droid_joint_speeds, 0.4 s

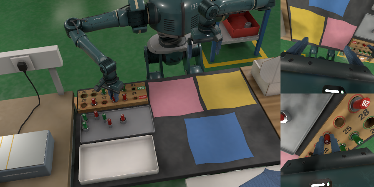R joints 104 87 -118 120 -96 78 -108, 338 -395 47, -1 0 -100, -63 -77 1, 20. L joints 119 17 -91 88 -62 98 -107, 416 23 314, 0 0 -100, 0 -100 0, 110. Torso joints 368. Base. Camera 1358 -334 1097, -70 5 -72, 15 99 -7

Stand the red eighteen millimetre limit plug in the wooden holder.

[0.00, 0.00, 0.00, 0.00, 0.00, 0.00, 0.00, 0.62, 0.00, 0.00, 0.00, 0.00, 0.00, 0.00, 0.00, 0.00, 0.000, 0.000, 0.000, 0.000]
